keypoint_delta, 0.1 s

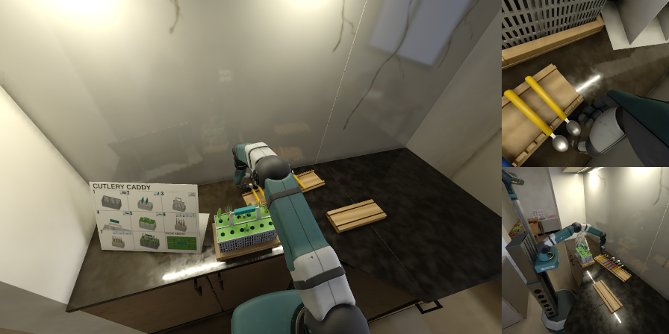R -12 765 683, 51 79 34, -72 61 -32, 28, tips 15 25 124, 23 68 125, 7 68 125. Base. Camera 820, 0 69 72, 100 0 0

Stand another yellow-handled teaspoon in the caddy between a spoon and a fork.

R501515500499503498505498502t500500500i500500500m500500500 B500500500
